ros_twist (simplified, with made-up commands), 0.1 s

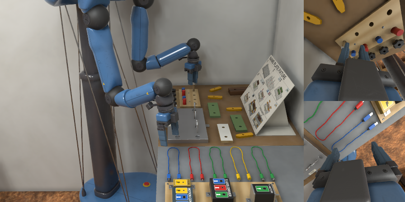R 475 -330 139, 13 -4 -99, -4 -100 3, 94. L 310 348 97, 0 -1 -100, -34 -94 1, 30. Base. Camera 1046 -1546 964, -42 79 -44, 89 46 -3

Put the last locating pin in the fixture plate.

right_twist: {linear: {x: 0.000, y: 0.000, z: 0.000}, angular: {x: 0.00, y: 0.00, z: 0.00}}
right_gripper: {position: 0.094}
left_twist: {linear: {x: -0.019, y: 0.092, z: 0.002}, angular: {x: 0.00, y: 0.00, z: 0.00}}
left_gripper: {position: 0.030}
cmd_vel: {linear: {x: 0.000, y: 0.000}, angular: {z: 0.00}}
